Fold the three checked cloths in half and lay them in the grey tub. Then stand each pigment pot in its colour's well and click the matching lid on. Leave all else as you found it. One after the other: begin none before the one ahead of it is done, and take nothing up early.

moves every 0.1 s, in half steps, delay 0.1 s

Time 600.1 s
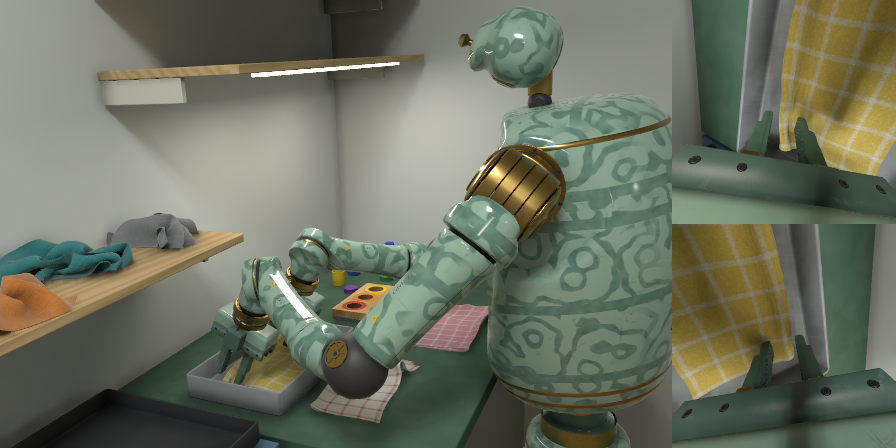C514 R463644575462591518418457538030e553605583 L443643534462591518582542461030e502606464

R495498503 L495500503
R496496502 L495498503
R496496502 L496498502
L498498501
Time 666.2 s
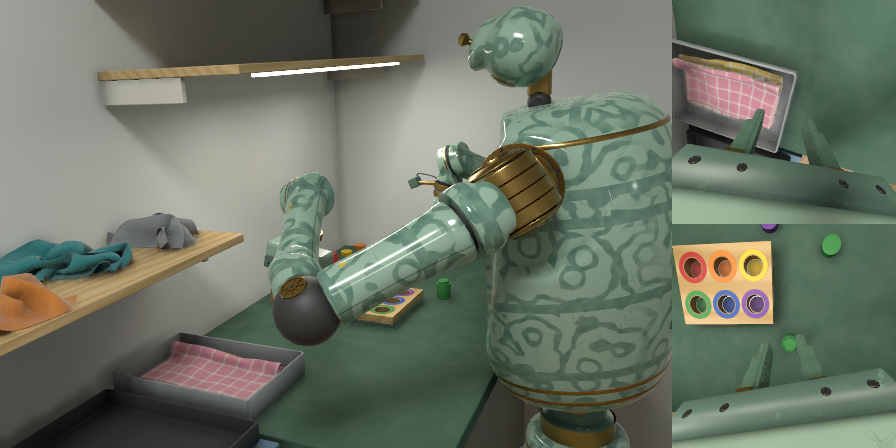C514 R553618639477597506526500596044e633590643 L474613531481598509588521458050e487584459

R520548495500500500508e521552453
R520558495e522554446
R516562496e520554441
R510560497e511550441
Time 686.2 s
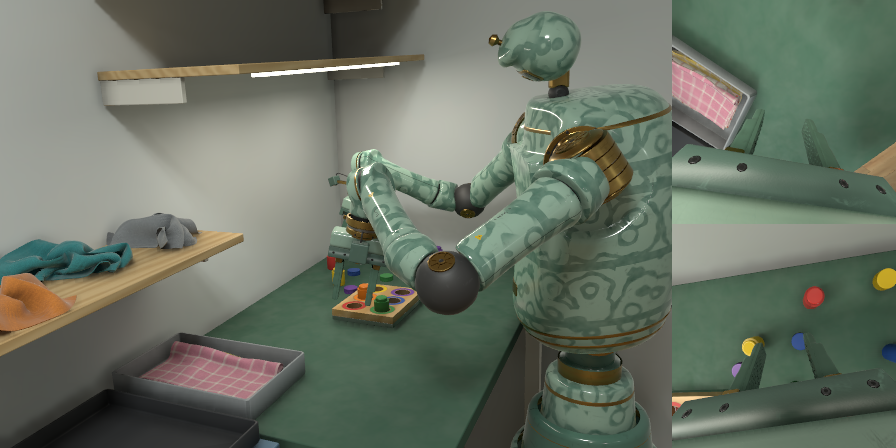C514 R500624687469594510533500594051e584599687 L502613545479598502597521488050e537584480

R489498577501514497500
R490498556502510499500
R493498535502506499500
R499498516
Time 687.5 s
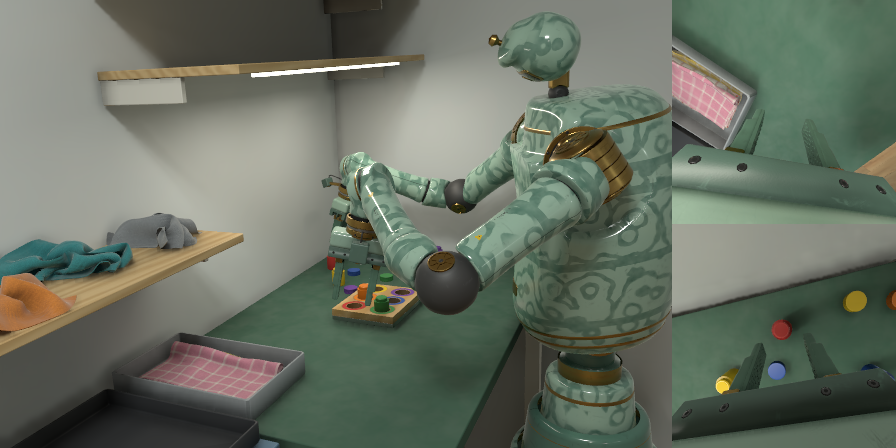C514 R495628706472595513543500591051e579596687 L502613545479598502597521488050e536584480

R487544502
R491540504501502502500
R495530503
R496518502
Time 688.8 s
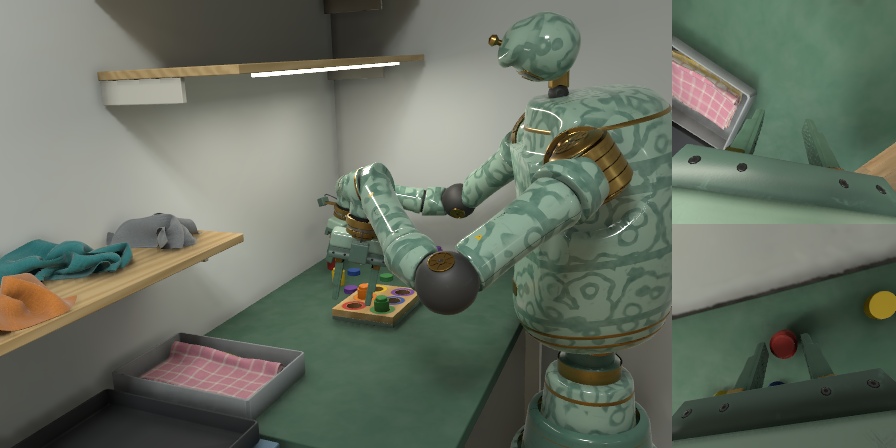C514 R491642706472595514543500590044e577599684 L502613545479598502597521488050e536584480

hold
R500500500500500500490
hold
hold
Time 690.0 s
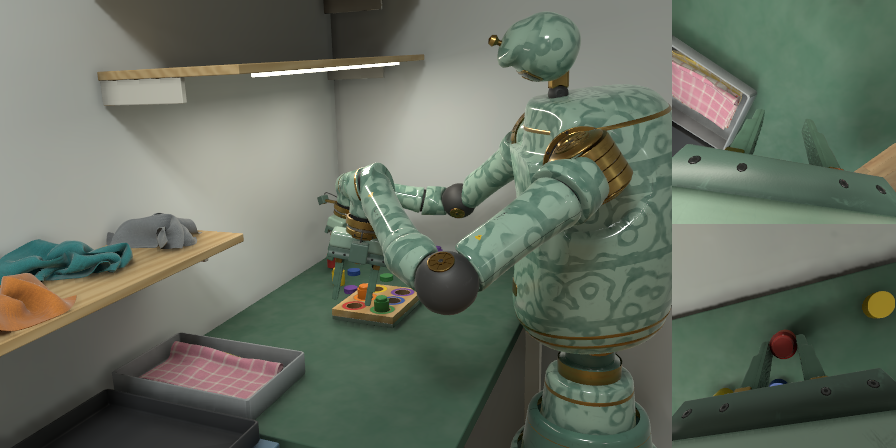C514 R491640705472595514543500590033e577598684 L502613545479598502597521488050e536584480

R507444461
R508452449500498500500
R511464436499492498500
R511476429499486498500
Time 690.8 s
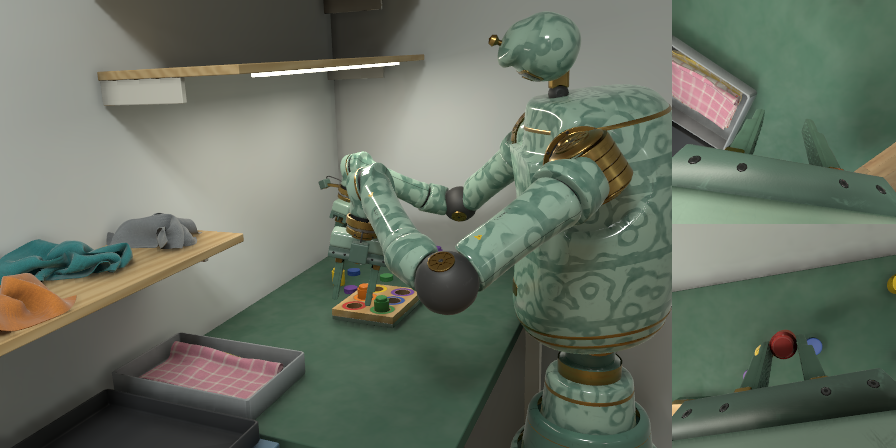C514 R495625681470595510533500594033e577601682 L502613545479598502597521488050e536584480

R512500418499482498500e495516476
R512500418499482498500e493512477
R512500418499482498500e493512477
R511500420500482500500
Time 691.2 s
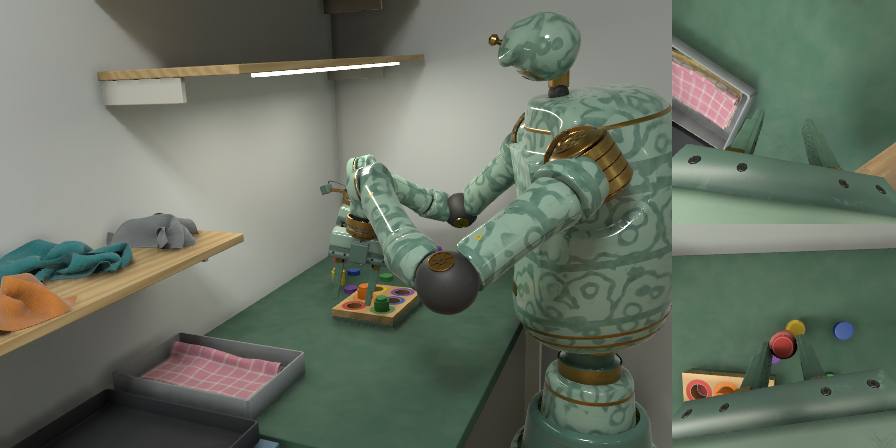C514 R497625666470595507521500598033e576604677 L502613545479598502597521488050e537584480

R511500419500482500500
R511500420499482498500
R513500419497482499500
R512500422498484501500e487512469
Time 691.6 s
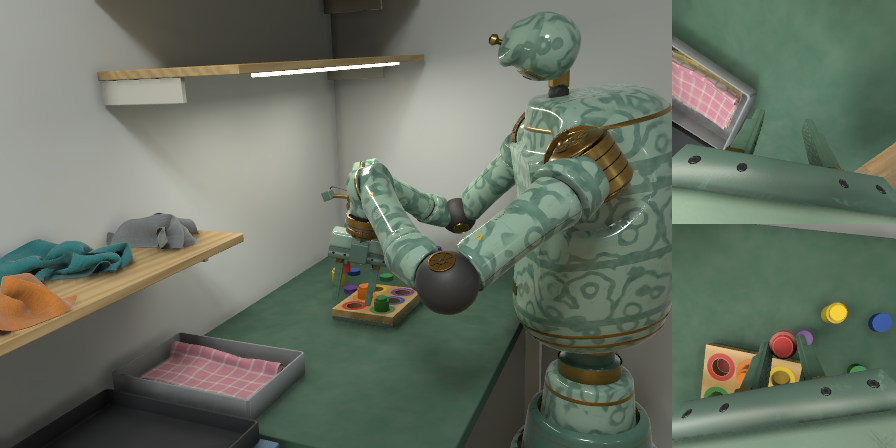C514 R499625646469595502506499600033e574606672 L502613545479598502597521488050e537584480

R511498420500484500500e484512463
R511500420500482500500e484508463
R511504425500482500500e487508466
R511510429500484500500e491510464
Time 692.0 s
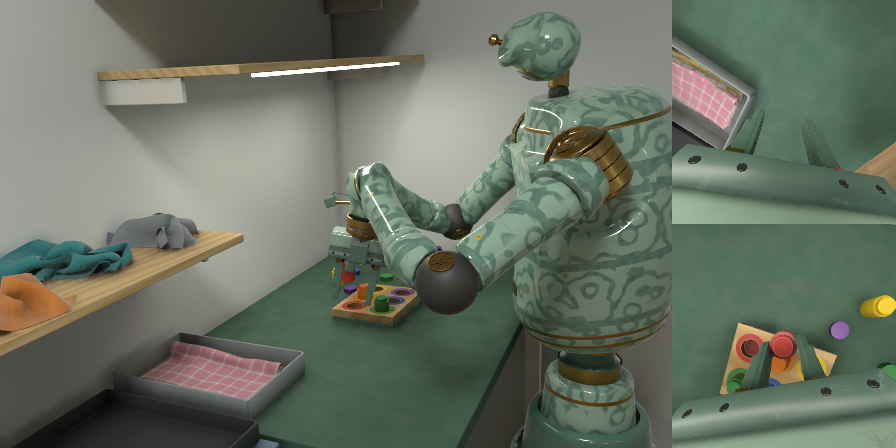C514 R501625628469595498493500600033e570608665 L501613545479598502597521488050e537584480

R510522439500488500500e498516465
R507530452500492500500
R504526469
R504518485
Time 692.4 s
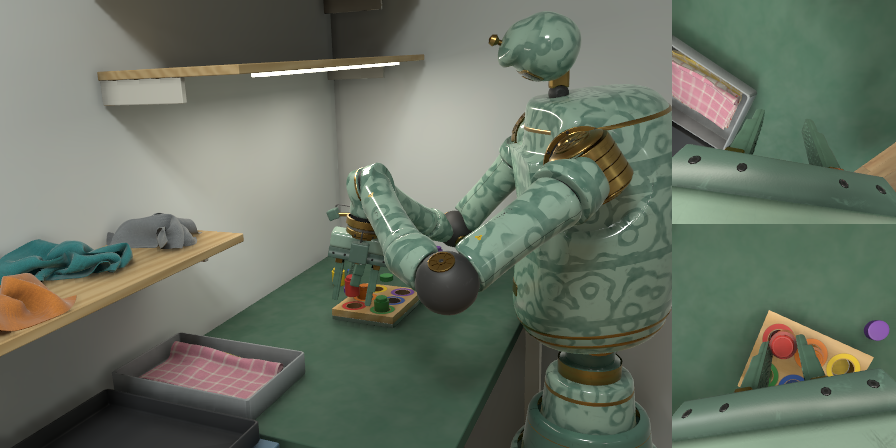C514 R503629616470595496484499599033e570611657 L502613545479598502597521488050e537584480

R504510494498500501500
hold
hold
hold
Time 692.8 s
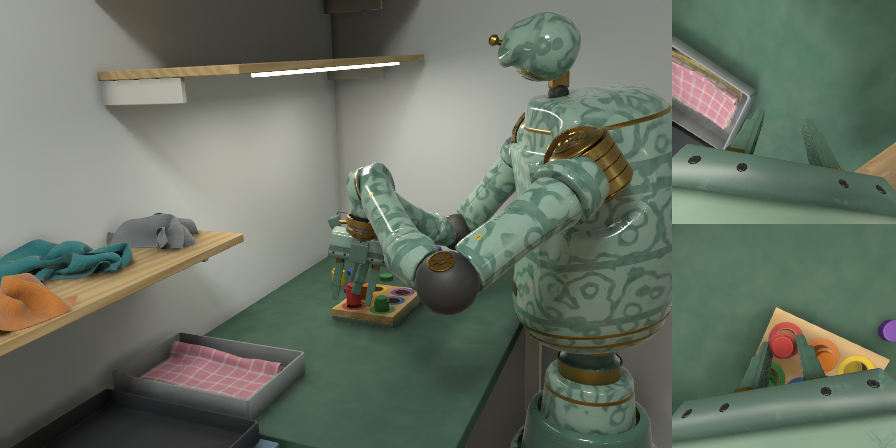C514 R504633612469595495483500599033e571612656 L502613545479598502597521488050e537584480

R500502500
R500506500
R502508499
R503508501
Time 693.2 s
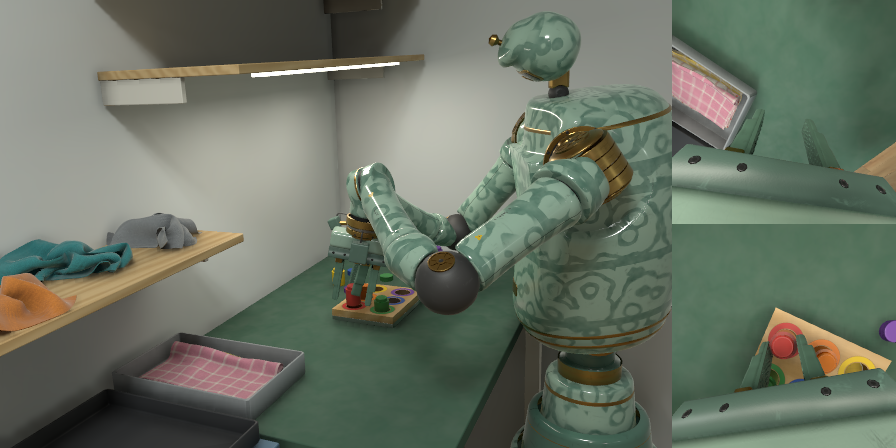C514 R503634612469595495483500599033e571613656 L502613545479598502597521488050e537584480

R501508502
R500508500
R502508499
R502506499
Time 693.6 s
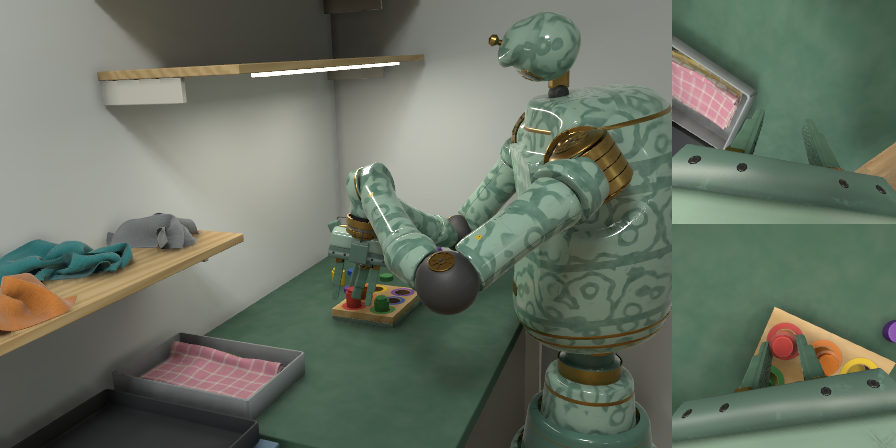C514 R503635613469595495483500599033e572613656 L502613545479598502597521488050e537584480

hold
hold
hold
R500502500
R500504500
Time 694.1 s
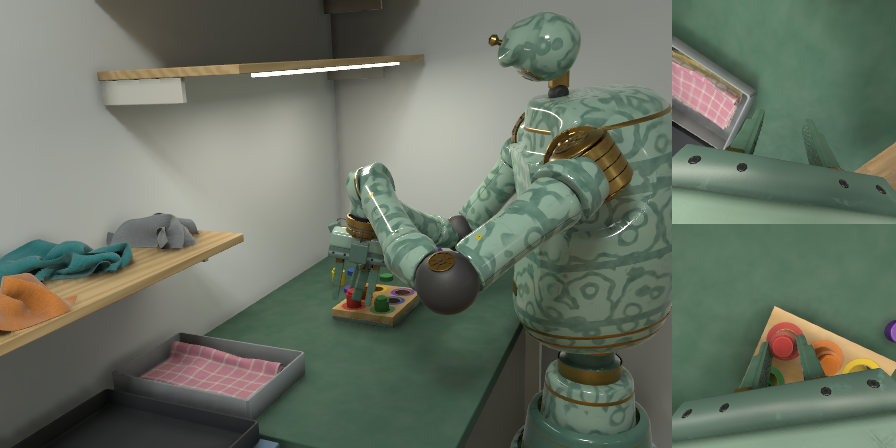C514 R504636612469595495483500599033e572613656 L502613545479598502597521488050e537584480

R500506500
R501506502
R503506501
R502504499
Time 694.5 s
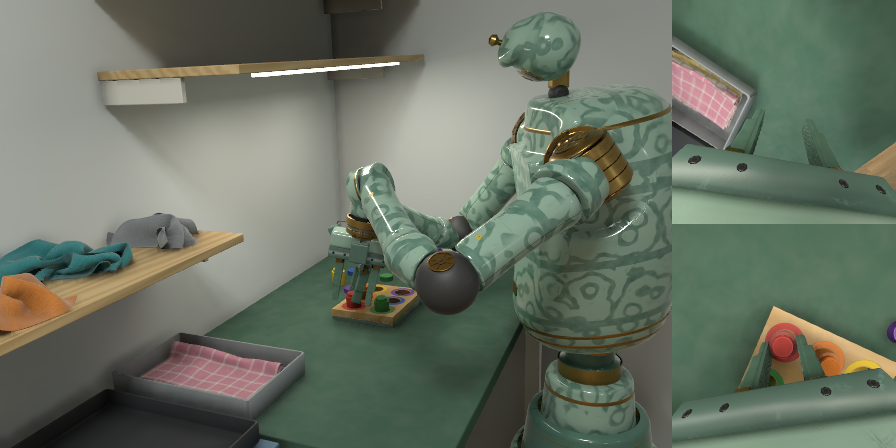C514 R503638613469595495483500599033e573614656 L502613545479598502597521488050e537584480

R500502500
hold
hold
R502500499500500500515
hold
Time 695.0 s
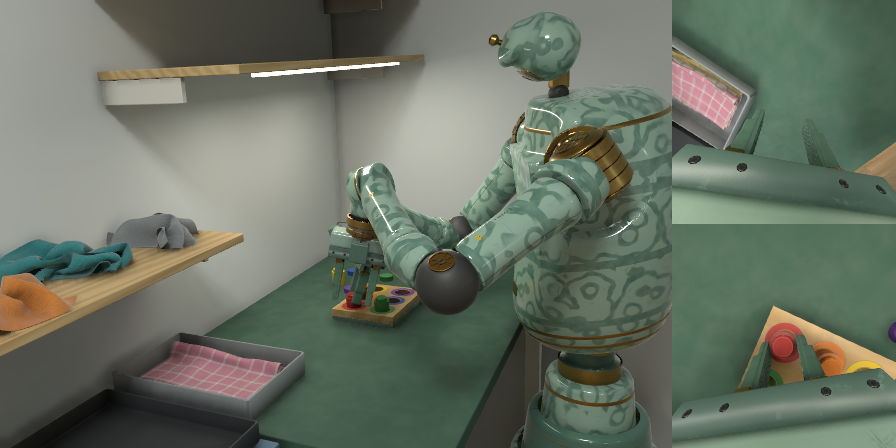C514 R503638613469595495483500599033e573614656 L502613545479598502597521488050e537584480

hold
R500500500
hold
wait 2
R501488502
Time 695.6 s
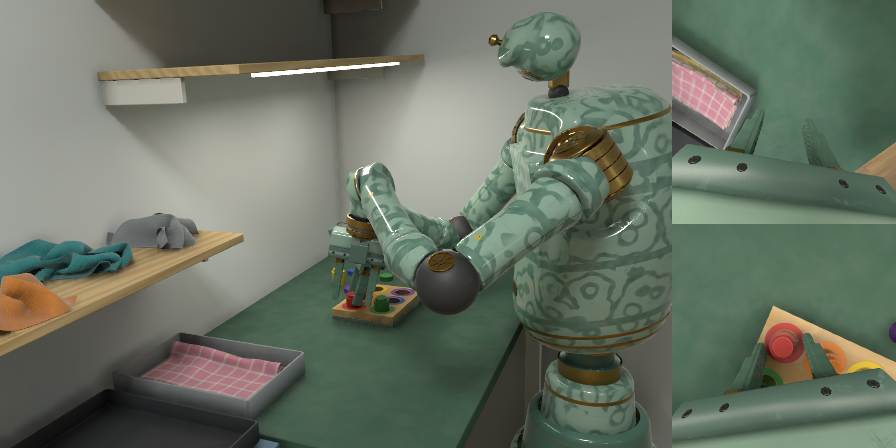C514 R503639613469595495483500599048e573614656 L502613545479598502597521488050e537584480

R502474504
R500458513
R501448524
R501450538500502500500
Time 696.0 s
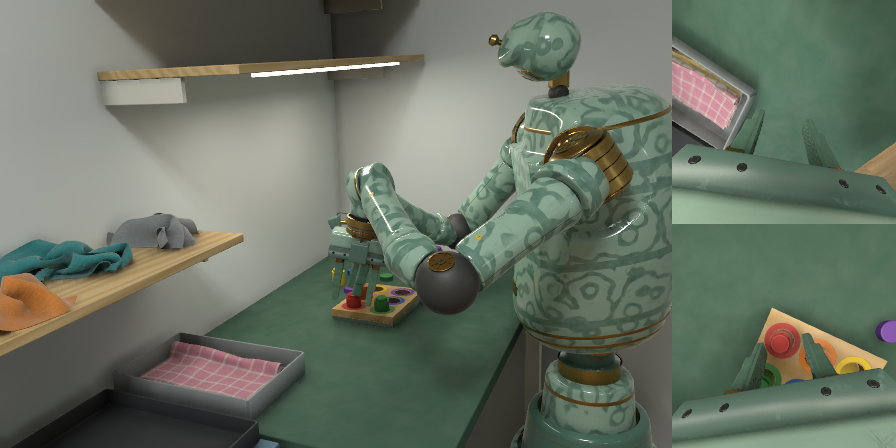C514 R503632615469595495483500599048e571612657 L502613545479598502597521488050e537584480

R497460553501506497500e493480530
R497474566500510496500e502484535
R498486575501514497503e509486540
R498494581501516497500e514488542
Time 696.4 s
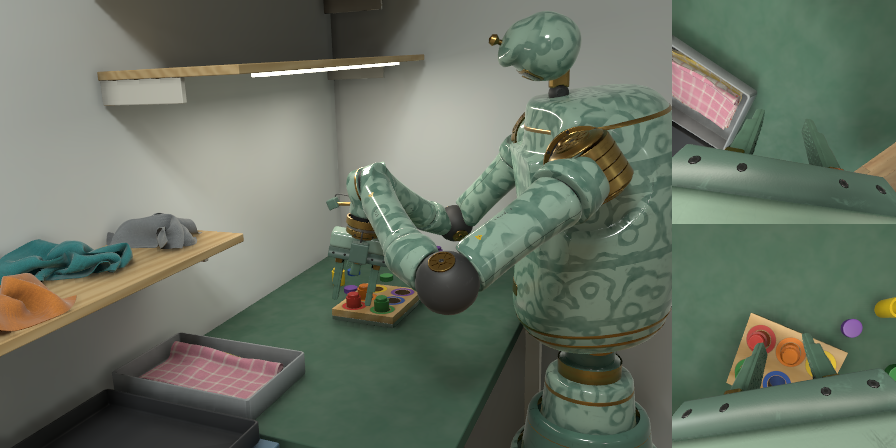C514 R503625627470595496489500599048e570608664 L502613545479598502597521488050e537584480

R498498581500516496500e517488538
R498498580500516496500e518488536
R498498580501518497500e517488534
R498500581501518497500e518490531
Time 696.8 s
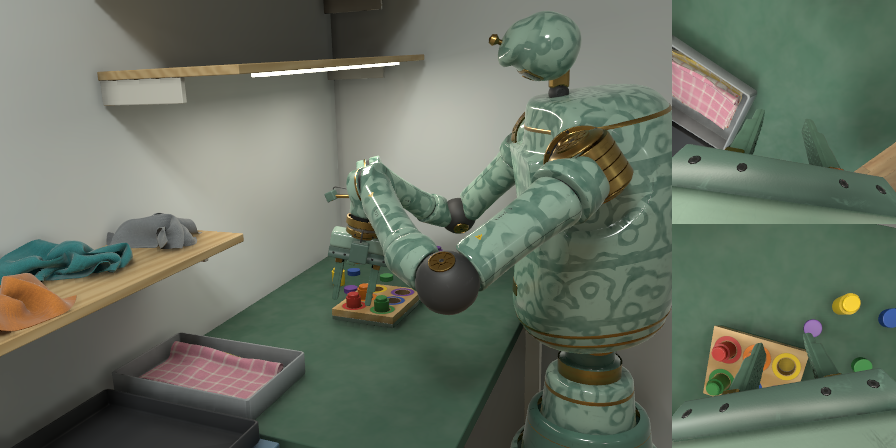C514 R503624645473596500501501600051e574606673 L502613545479598502597521488050e537584480

R498500581501516497500e517490529
R499498579501516497500e513488527
R498498572501514497500e511488521
R498498555501510497500e507492514
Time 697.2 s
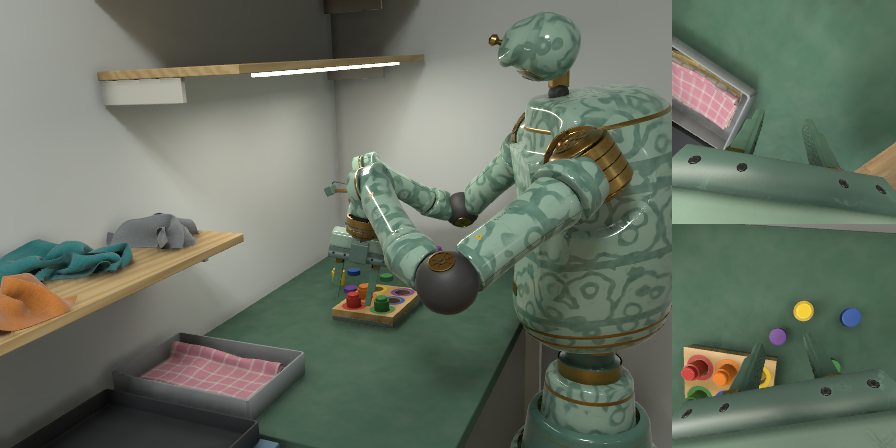C514 R502624662475597503514500599051e577603679 L502613545479598502597521488050e537584480

R501500533500508500500
R501500515500504500500
R500498504
hold
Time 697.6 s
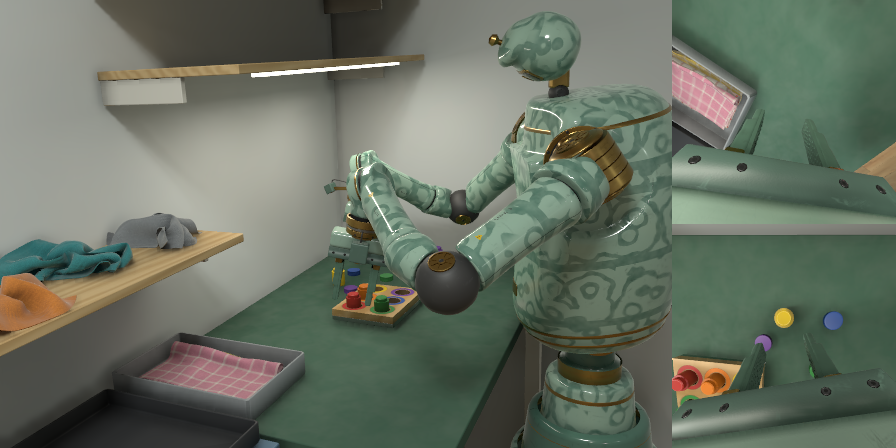C514 R502624669476597504518501598051e579602681 L502613545479598502597521488050e537584480

hold
R496504502
R492512502
R484524504
R478534505
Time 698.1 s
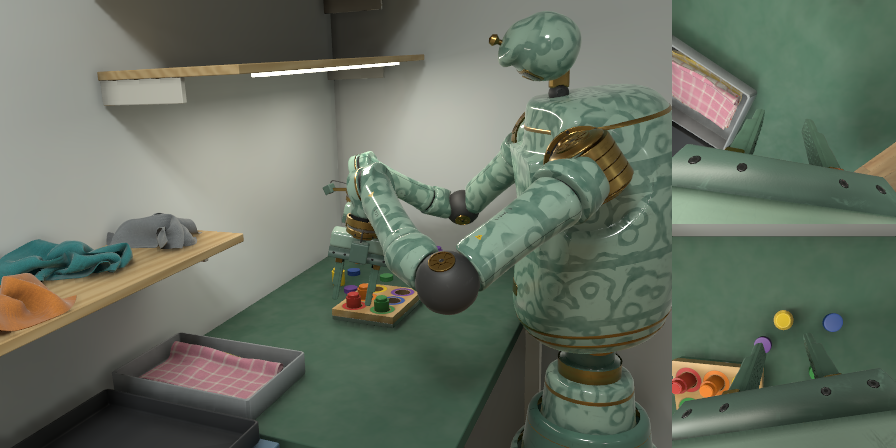C514 R501626669476597504518500598051e578603681 L502613545479598502597521488050e537584480

R479542506
R482544505501500502500
R488544504
R492542502
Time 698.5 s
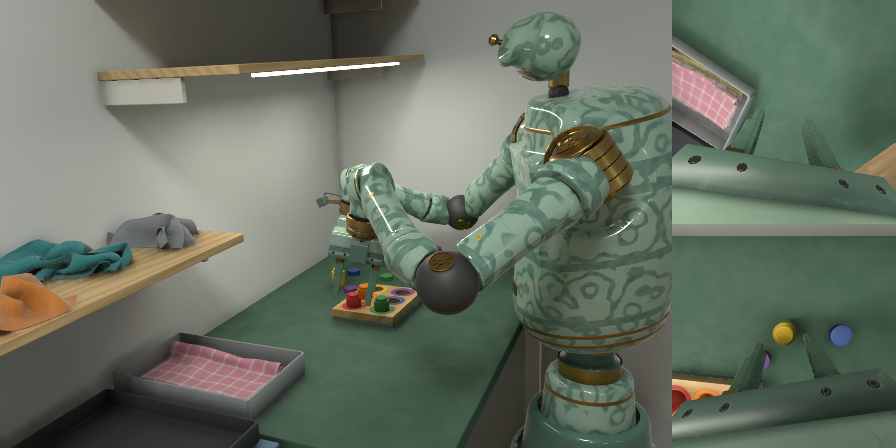C514 R497633670477597504518500598051e577605677 L502613545479598502597521488050e537584480

R494534501
R496522500
hold
hold
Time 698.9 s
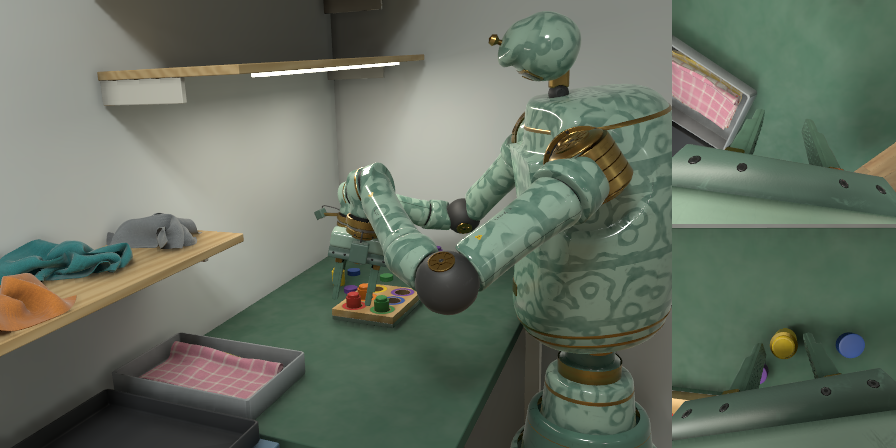C514 R495642671476597504518500598051e578607675 L502613545479598502597521488050e537584480

hold
R503500501500500500493
hold
R500498500
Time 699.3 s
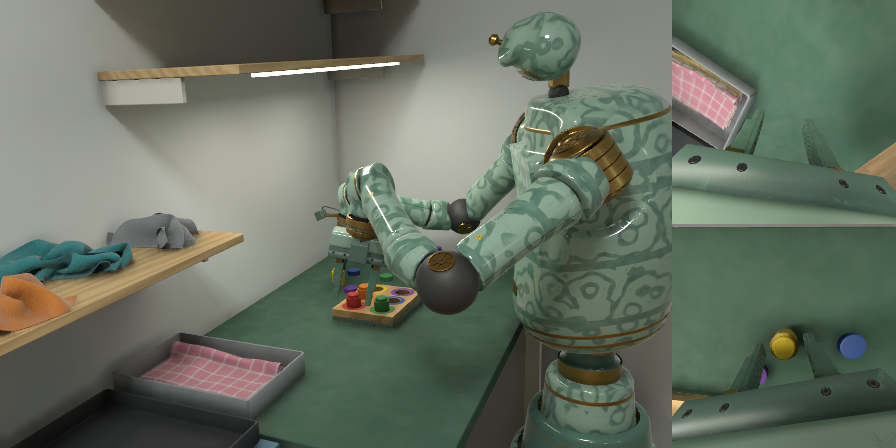C514 R495642671476597504518500598043e578607675 L502613545479598502597521488050e537584480

hold
R502500499500500500493
R502500499
R500498500
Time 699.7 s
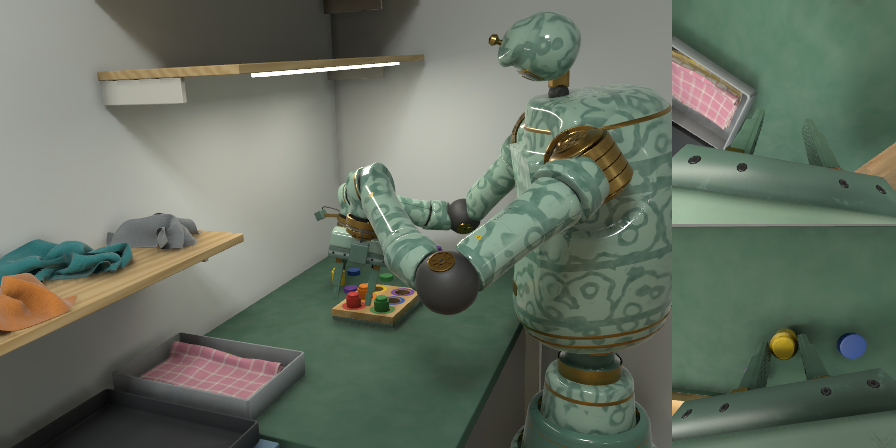C514 R495642671476597504518500598037e578607675 L502613545479598502597521488050e537584480

hold
R500498500500500500490
hold
R502500499
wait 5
R504490498
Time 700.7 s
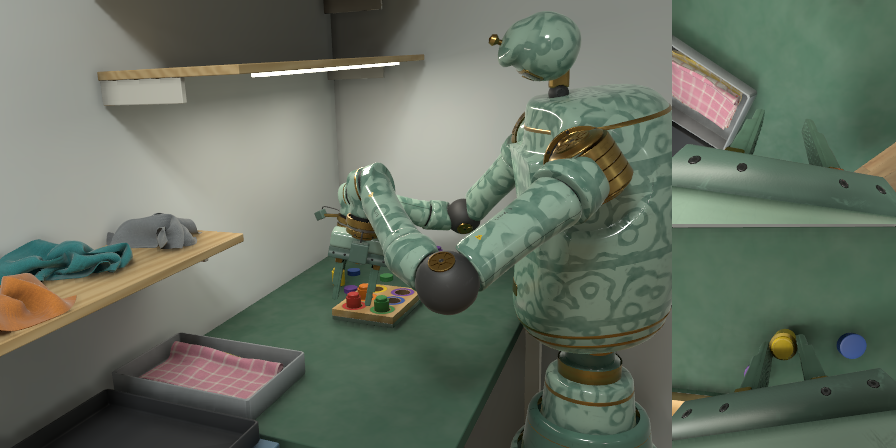C514 R495642671476597504518500598033e578607675 L502613545479598502597521488050e537584480

R505476493
R512462483
R520454472
R531460460e505506497
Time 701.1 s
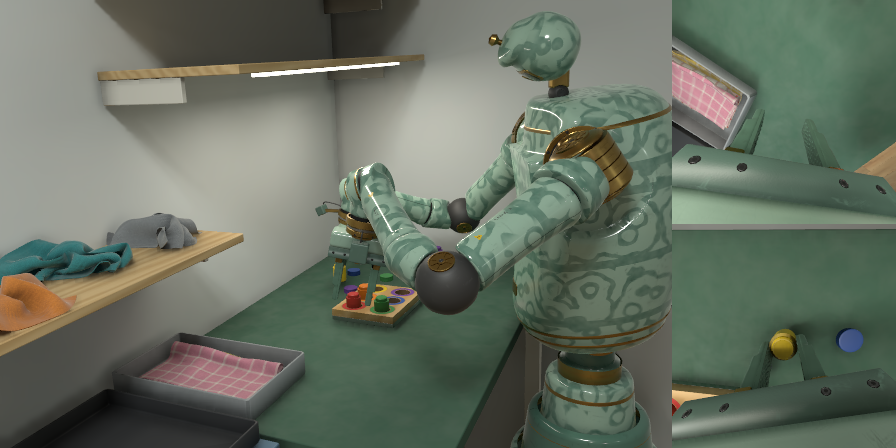C514 R496638669476597504518500598033e578606675 L502613545479598502597521488050e537584480

R540470446499498498500
R546484436499494498500
R548494435499492498500
R549500433499492498500
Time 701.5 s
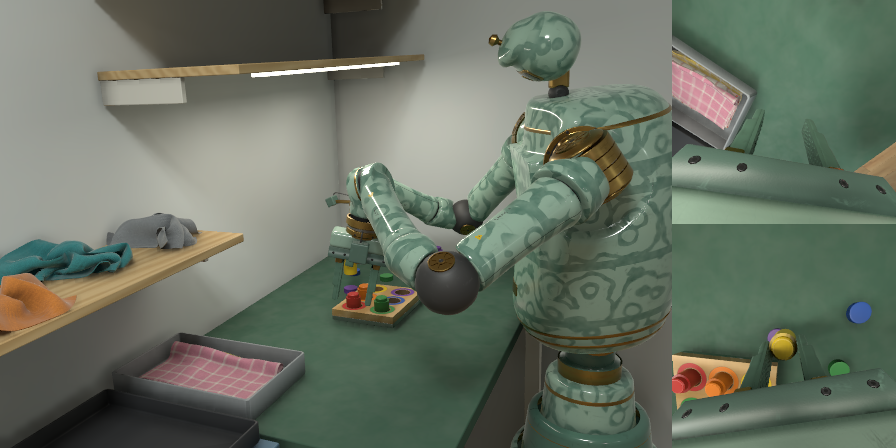C514 R503631660476597504517500599033e580608675 L502613545479598502597521488050e537584480

R547502434499492498500e514512493
R544506440499492498500e512514489
R537510450e509504500
R525512465e504496509
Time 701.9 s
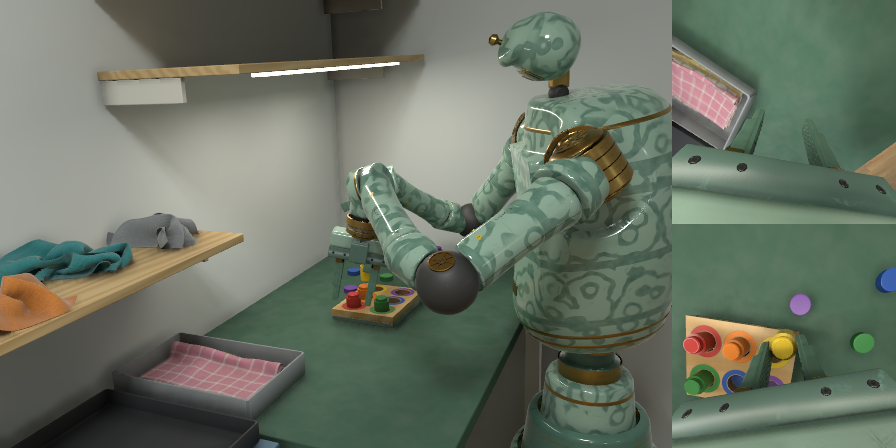C514 R514631644476597503510500599033e584611674 L502613545479598502597521488050e537584480

R513510482e503496510
R507506492e503498505
hold
hold
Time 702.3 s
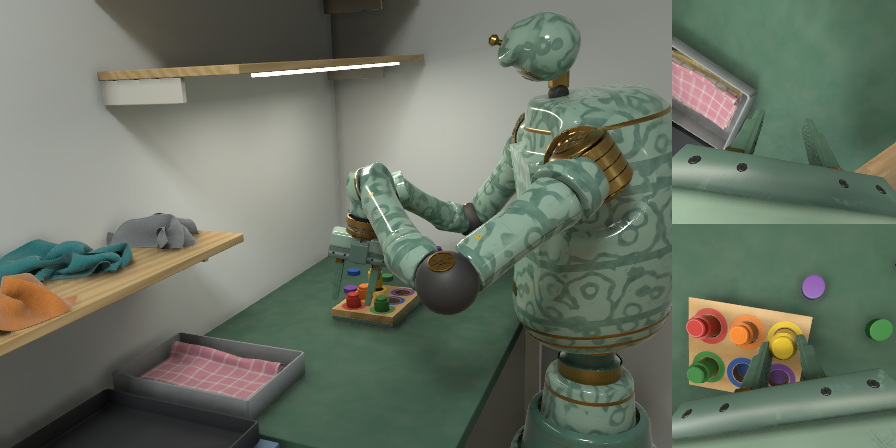C514 R517633639476597502510500600033e584610676 L502613545479598502597521488050e537584480

hold
R500502500
R500504500
R500506500
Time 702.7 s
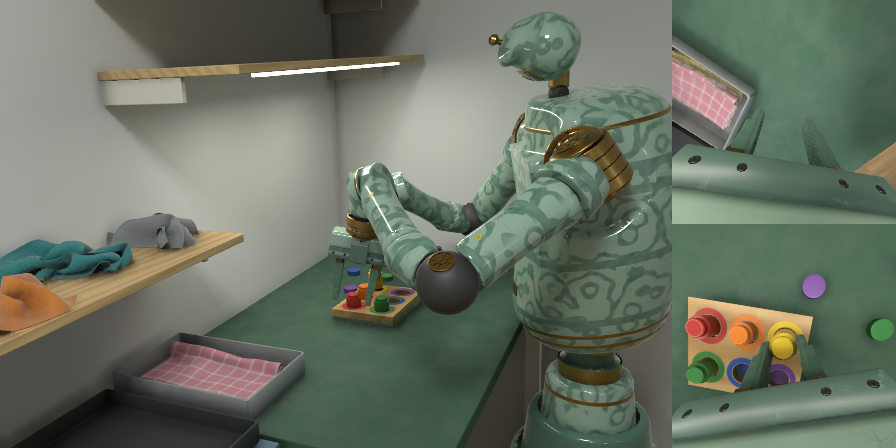C514 R517634639476597502510500600033e584610676 L502613545479598502597521488050e537584480

R500508500
R500510500
R500508500
R500506500
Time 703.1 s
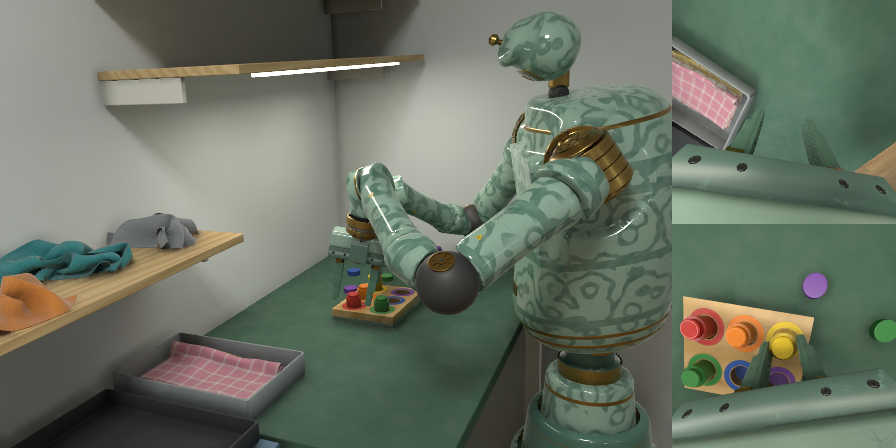C514 R517636639476597502510500600033e585611675 L502613545479598502597521488050e537584480

R500506500
hold
hold
hold
R500502500
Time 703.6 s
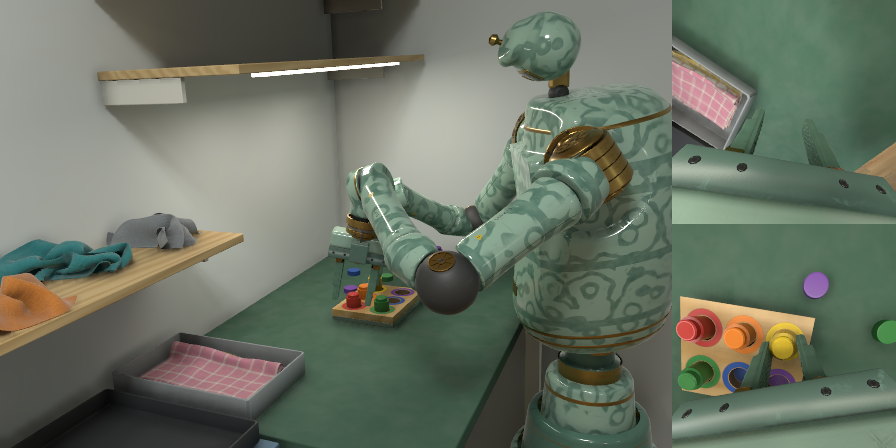C514 R517637639476597502510500600033e586612674 L502613545479598502597521488050e537584480

R500504500
R500506500
R500508500
R500506500
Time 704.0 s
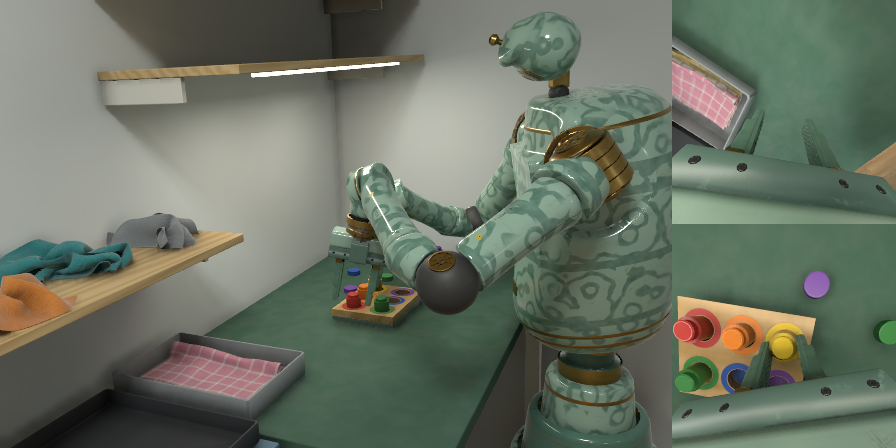C514 R517638639476597502510500600033e586612674 L502613545479598502597521488050e537584480

R500504500
hold
R500504500500498500500
hold
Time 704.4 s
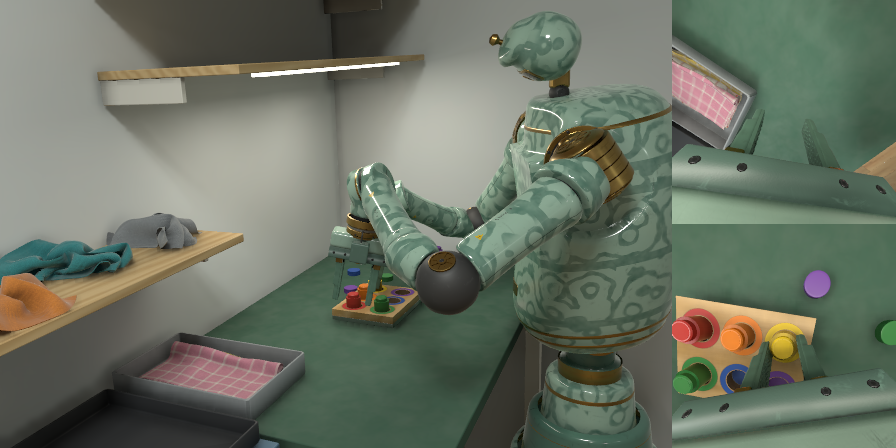C514 R517639639476597502510500600033e587613674 L502613545479598502597521488050e537584480

hold
R500504500500500500515
hold
hold
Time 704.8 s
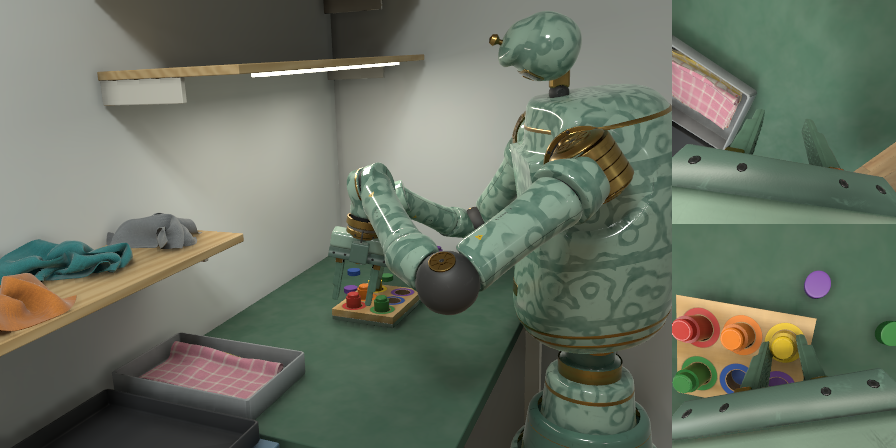C514 R517639639475597502509500600033e587613674 L502613545479598502597521488050e537584480

hold
hold
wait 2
Re502510486
R500498500e508524462
